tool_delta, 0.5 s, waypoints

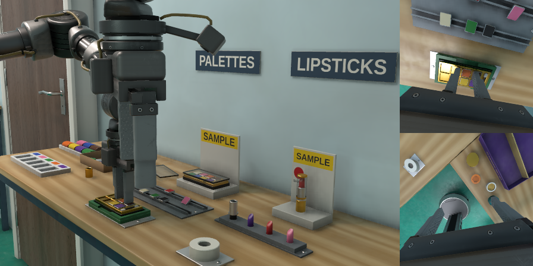R -71 124 483, 0 100 0, 29 0 -96, 110. L -171 328 966, 0 100 0, 65 0 -76, 30. Camera 1207, 0 19 98, 100 0 0

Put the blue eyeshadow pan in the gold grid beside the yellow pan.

R500500500500500500500 L523482478500500502500
